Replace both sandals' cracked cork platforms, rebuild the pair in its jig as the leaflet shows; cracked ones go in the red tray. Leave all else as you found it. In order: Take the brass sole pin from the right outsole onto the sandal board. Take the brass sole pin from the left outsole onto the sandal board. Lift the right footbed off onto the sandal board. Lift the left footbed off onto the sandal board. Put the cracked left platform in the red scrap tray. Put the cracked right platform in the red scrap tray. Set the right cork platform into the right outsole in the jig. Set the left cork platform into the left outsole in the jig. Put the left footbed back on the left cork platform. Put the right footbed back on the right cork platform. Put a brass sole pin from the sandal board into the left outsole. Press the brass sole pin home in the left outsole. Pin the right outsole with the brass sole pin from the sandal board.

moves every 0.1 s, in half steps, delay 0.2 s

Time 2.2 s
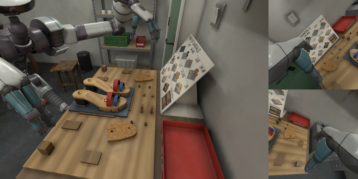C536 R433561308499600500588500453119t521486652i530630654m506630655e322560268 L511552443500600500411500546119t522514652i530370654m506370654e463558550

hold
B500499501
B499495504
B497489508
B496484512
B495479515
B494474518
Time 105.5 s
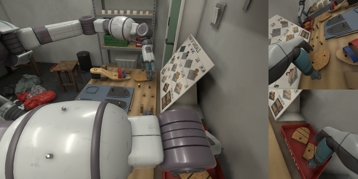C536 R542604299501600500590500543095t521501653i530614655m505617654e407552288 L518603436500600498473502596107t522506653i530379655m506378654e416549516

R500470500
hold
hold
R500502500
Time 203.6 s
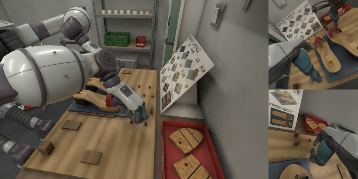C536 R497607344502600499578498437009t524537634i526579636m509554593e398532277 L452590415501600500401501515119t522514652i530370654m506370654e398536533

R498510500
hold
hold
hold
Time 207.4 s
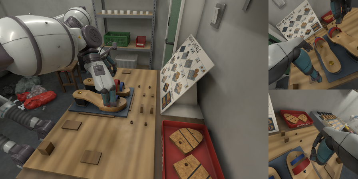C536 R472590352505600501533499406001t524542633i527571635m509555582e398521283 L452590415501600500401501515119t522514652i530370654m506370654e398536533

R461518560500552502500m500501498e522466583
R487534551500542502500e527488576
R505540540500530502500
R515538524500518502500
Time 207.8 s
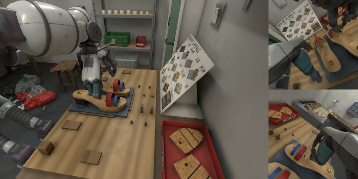C536 R461591364506600500496500400001t524542633i528571636m509556579e400509298 L452590415501600500401501515119t522514652i530370654m506370654e398535533

R516530509500510500500
R510518500
Rt501503499i500497498m500500501
Rm500499503
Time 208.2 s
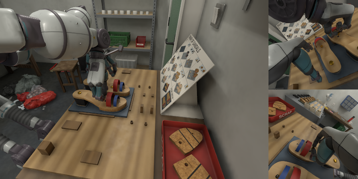C536 R464597368505600499484500401001t524542633i528571636m509556579e405512306 L452590415501600500401501515119t522514652i530370654m506370654e398535533

Rm500499504
Rt500503499
Rm500500502
hold
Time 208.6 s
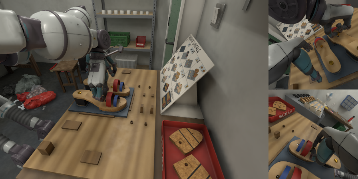C536 R464598368505600499485500401001t525542634i527571635m509555582e405513307 L452590415501600500401501515119t522514652i530370654m506370654e398535533

hold
hold
R502502502
R505502503500500498500
R505504503
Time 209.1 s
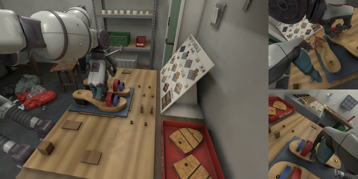C536 R464598368505600499485500401001t524542634i527571635m509555584e405513307 L452590415501600500401501515119t522514652i530370654m506370654e398535533

R502504502499500496500
R500506500
R500508500
R500508500
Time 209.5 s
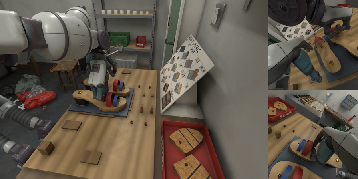C536 R465599368507600499485500401001t524542634i527571635m509555584e406513307 L452590415501600500401501515119t522514652i530370654m506370654e398535533

R500510500
hold
R500504500
R500500500t500504498i500497499
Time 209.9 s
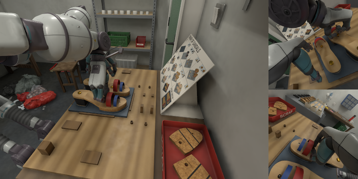C536 R465600368507600499485500401001t524542634i527571635m509555584e406514307 L452590415501600500401501515119t522514652i530370654m506370654e398535533

hold
Rm500500499
hold
R500500500
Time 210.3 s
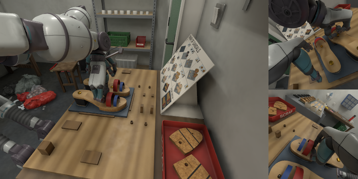C536 R465600368507600499485500401001t524542634i527571636m509555584e406514307 L452590415501600500401501515119t522514652i530370654m506370654e398535533

hold
Rt500503499i500498499
Rm500500501
hold
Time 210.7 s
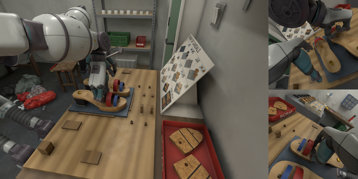C536 R465600368507600499485500401001t524542634i527571636m509555583e406514307 L452590415501600500401501515119t522514652i530370654m506370654e398535533

Rt501503499i501497499m500500502
R500502500t501506497i501494497
R500504500t502510496i502491496m500500499
R500506500t502511495i502489495m500500497
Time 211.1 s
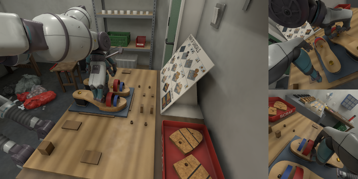C536 R465600368507600499485500401001t524542634i527571636m509555584e406514307 L452590415501600500401501515119t522514652i530370654m506370654e398535533

R500510498t501513494i502488494m500500496
R500512498t502515493i503486492
R500516500t502518491i503484490m500501497
R502520500t503520489i503481488
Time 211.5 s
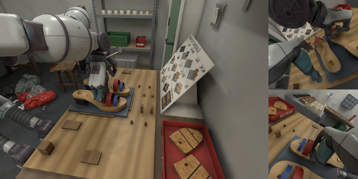C536 R465600368508600499485500401001t524542634i527571636m509555581e406514307 L452590415501600500401501515119t522514652i530370654m506370654e398535533

R502522498t503522489i500480487
R504526497t504523488i501478486
R504524499
R504526499
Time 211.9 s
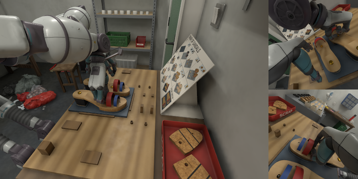C536 R465602368508600499485500401001t523542633i527571635m509556579e406515307 L452590415501600500401501515119t522514652i530370654m506370654e398535533

R504530497t504523487
R504534497
R506538499
R506538499
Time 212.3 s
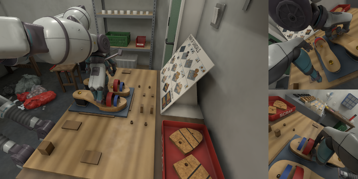C536 R465602368508600499485500401001t523542633i527571635m509556579e407516307 L451590415501600500401501515119t522514652i530370654m506370654e398535533

hold
hold
hold
R506538499
R506540499
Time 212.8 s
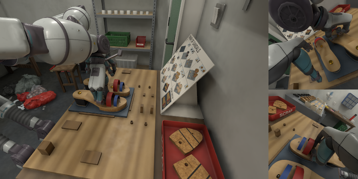C536 R465603368509600499485500401002t524541632i527571634m509556579e407516307 L451590415501600500401501515119t522514652i530370654m506370654e398535533

R506544499
R506544497
R506534499
hold
hold
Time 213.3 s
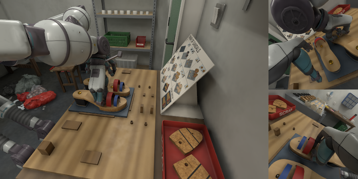C536 R464604368509600499485500401002t522542632i527571634m509556579e407517307 L451590415501600500401501515119t522514652i530370654m506370654e398535533

R506530499t503518492i503484492 L508492513500514500500
R506524499t501506498i501494498 L509478529500530500500
R504516499500500502500t500499500i500500501 L511466547500542500500
R502506500i500501500 L510462551498548502500
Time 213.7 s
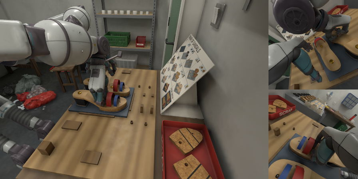C536 R464604368508600499485500401002t522541632i527571634m509556579e407517307 L452588416502600500402502520119t522514652i530370654m506370654e397535534

R496492501500500500500t500499500e496488503 L509462547498546502500
R488478502500498500500t500498500i500502500e491480498 L505466540498538500500
R480464502500494500500t500496500i499504500e486474490 L502480524500522500500
R473460497500486500500t501497501i499506501m500499506e481468483 L500492510500508500500
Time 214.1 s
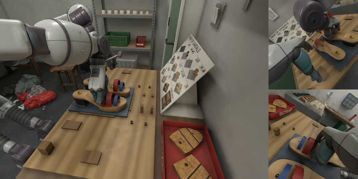C536 R464604368508600499485500401003t522540632i527572634m509556579e407516307 L453581426501600499413501550119t522514652i530370654m506370654e385540544

R470466489500474502500t501499501i499505501m500500507e474466470
R472472481500462502500t501500501m500500507e469470457
R475478476498452502500m500500507
R479480475498444502500t501500500i500501500m500499506
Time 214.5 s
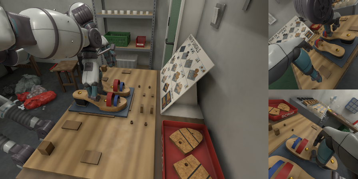C536 R459596368508600500498500400008t523538633i526577635m509555585e403510303 L453579428501600499417501555119t522514652i530370654m506370654e381541546

R481484473498440502500m500499505
R483484473500440502500e453488425
R482482471500440502500e447486425
R483482473500440502500e446498419
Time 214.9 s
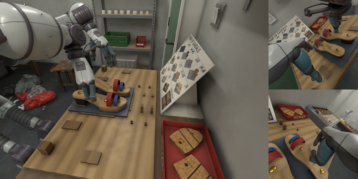C536 R454592363506600501536499407009t524538633i526579635m509554592e396506291 L453579428501600499417501555119t522514652i530370654m506370654e381541546

R481484473498440502500e454534407
R483484473498440502500e458566398
R482486471498440502500e452570399
R482484471500440502500
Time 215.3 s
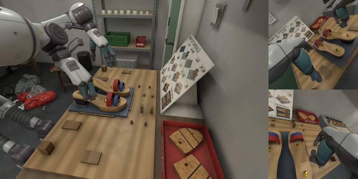C536 R450589358504600502571499430009t524538633i526579635m509554593e386507275 L453579428501600499417501555119t522514652i530370654m506370654e381541546

R481484473500440502500
R481482475500440500500
R483484473498440500500e428522432
R483484473498442500500
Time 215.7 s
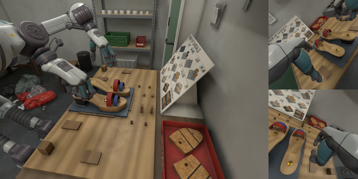C536 R447585352501600502594499465009t524538633i526579635m509554593e375517257 L453579428501600499417501555119t522514652i530370654m506370654e381541546

R483484475500442502500
R483486477500446502500
R488486478500452500500
R490490481500462500500e460518473
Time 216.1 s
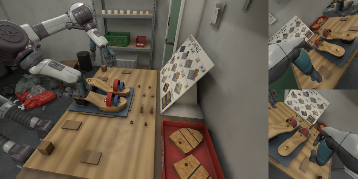C536 R443582347501600501600499506009t524538633i526579635m509554593e361522245 L453579428501600499417501555119t522514652i530370654m506370654e381541546

R494494489502478502500e475506486
Re489500494
hold
hold
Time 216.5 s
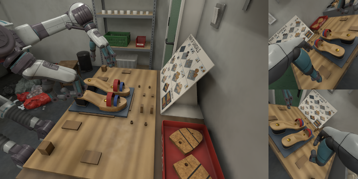C536 R441580344501600501596499528009t524538633i526579635m509554593e353526238 L453579428501600499417501555119t522514652i530370654m506370654e381541546

hold
hold
hold
hold
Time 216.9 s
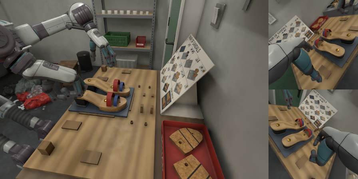C536 R441580344500600501596499528009t524538633i526579635m509554593e353526238 L453579428501600499417501555119t522514652i530370654m506370654e381541546

hold
hold
hold
hold
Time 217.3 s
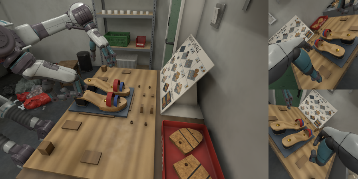C536 R441580344500600501596499528009t524538633i526579635m509554593e353526238 L453579428501600499417501555119t522514652i530370654m506370654e381541546

hold
hold
hold
hold
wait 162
done
